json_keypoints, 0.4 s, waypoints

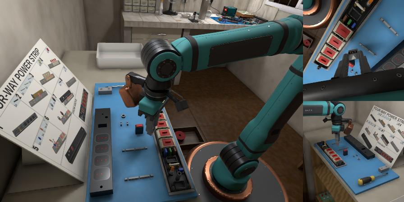R 530 88 105, 0 -1 -100, 54 84 0, 25. Camera 601 490 514, -12 -78 -61, -99 9 9
{"arm": {"points": [529.2, 88.6, 225.1, 517.5, 69.1, 105.1, 541.8, 106.6, 105.0]}}

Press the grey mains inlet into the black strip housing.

{"arm": {"points": [475.0, 202.6, 224.4, 459.7, 197.5, 104.4, 489.6, 208.1, 104.3]}}
